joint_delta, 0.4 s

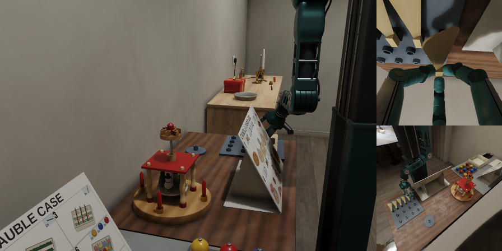R joints 90 -11 96 14 -48 -138, 193 -303 97, 64 -9 -77, 48 83 30, 13, tips 0 -14 151, 12 7 152, -13 8 152. Torso joints 822. Base. Camera 341 1203 612, 11 -95 -29, -99 -11 -1

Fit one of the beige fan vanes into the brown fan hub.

R375529608485426525487t500504499i496498498m501500500 B500500500
